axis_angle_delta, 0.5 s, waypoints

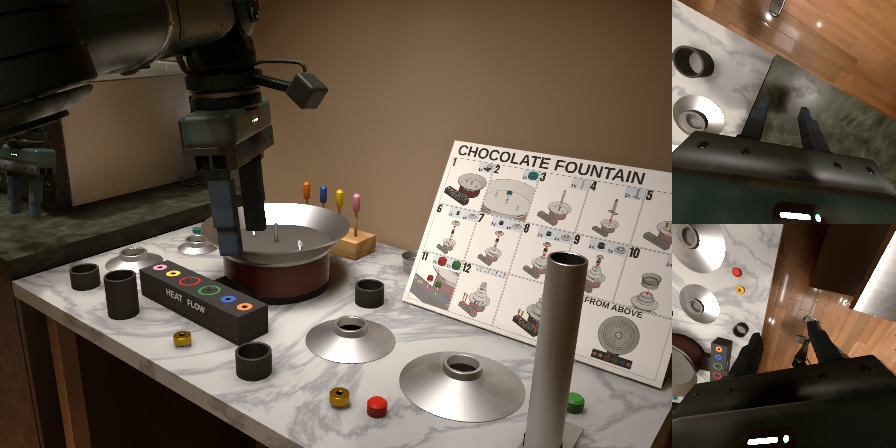R 409 -362 282, 4 -7 -100, -84 -54 0, 63. L 477 408 116, -18 -5 -98, -32 95 1, 42. Base. Camera 51 -826 487, 69 65 -32, 69 -72 1

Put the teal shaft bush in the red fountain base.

right position: 0.1 -0.3 -0.2; rotation: -0.14 0.12 -0.98 2.7
left position: 0.0 0.0 0.1; rotation: -0.82 -0.20 -0.54 0.3
